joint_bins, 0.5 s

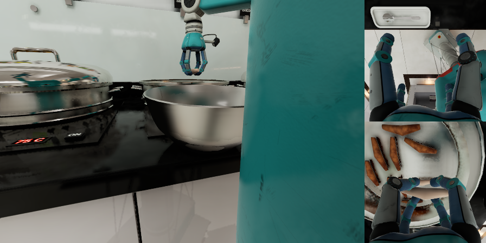R joints 114 108 -109 89 -73 92 91, 375 -599 999, 0 -1 -100, 1 100 -1, 29, tips 0 -22 122, 21 0 122, 0 20 122, -21 0 121. L joints 139 29 -94 64 -42 98 -28, 419 -1 1174, 0 0 -100, 0 -100 0, 126, tips 0 73 123, 73 0 123, 0 -73 123, -73 0 123. Torso joints 358. Camera 124 -81 992, 47 -82 -31, -87 -50 0

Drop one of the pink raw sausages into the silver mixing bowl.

133 133 136 144 134 144 144 29 128 129 127 128 128 128 128 129 129 129 128 129 128 128 128 129 128 128 128 255 128 128 128 128 128 128 128 128 128 128 128 128 128
